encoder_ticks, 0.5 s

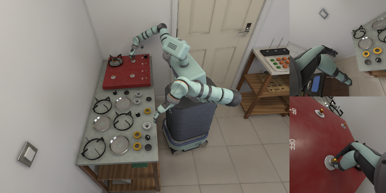R joints 70 125 -91 93 -34 50 93, 382 -581 84, -1 1 -100, 90 43 0, 2, tips 13 28 104, 13 49 106, 5 37 53. L joints 62 134 -19 106 144 -94 59, 399 427 385, 0 0 -100, -97 -26 0, 81, tips 13 10 103, 18 -89 104, 3 -90 105. Torso joints 156. Base. Camera 565 926 1118, -11 -67 -73, -96 26 -9
2841,3466,1011,3112,1659,2620,3101,2,13,28,104,13,49,106,5,37,53,2753,3568,1830,3258,3685,984,2720,81,13,10,103,18,-89,104,3,-90,105,156,0,0,2048

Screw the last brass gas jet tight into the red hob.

2807,3496,1034,3170,1659,2510,3246,7,13,25,104,12,52,106,5,36,53,2753,3568,1830,3258,3685,984,2720,81,13,10,103,18,-89,104,3,-90,105,156,0,0,2048
